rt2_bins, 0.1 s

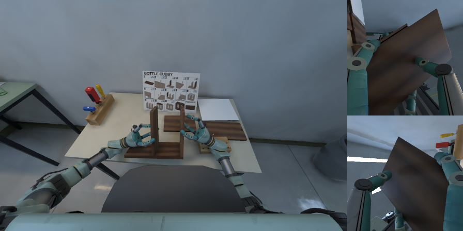R 462 -54 209, 33 80 49, -41 59 -69, 114, tips 0 -40 150, 77 20 144, -72 20 146. L 435 112 170, 20 -91 36, 48 41 77, 98, tips 0 32 150, 70 -19 148, -65 -15 148. Base. Head 0 49. Camera 97 5 686, 66 0 -75, 0 -100 0

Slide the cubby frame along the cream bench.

0 128 128 128 128 128 128 78 128 128 128 128 128 128 128 128 128 128 128 128 128 128 128 105 128 128 128 128 128 128 128 128 128 128 128 128 128 128
